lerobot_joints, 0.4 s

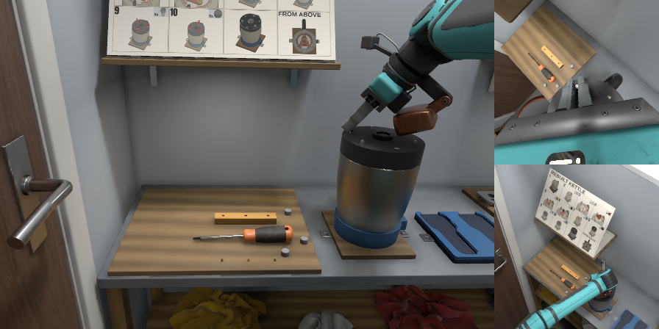R joints -4 -20 116 34 73 104, 488 148 243, 18 54 -82, 96 -29 1, 8. Base. Camera -225 185 451, 89 22 -41, 25 -97 3
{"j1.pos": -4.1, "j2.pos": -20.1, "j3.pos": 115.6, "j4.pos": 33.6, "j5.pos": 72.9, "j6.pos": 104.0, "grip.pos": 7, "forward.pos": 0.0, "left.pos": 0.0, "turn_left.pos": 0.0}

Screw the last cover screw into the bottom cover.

{"j1.pos": -12.9, "j2.pos": -26.2, "j3.pos": 119.5, "j4.pos": 15.6, "j5.pos": 54.5, "j6.pos": 152.6, "grip.pos": 0, "forward.pos": 0.1, "left.pos": 0.0, "turn_left.pos": 0.0}
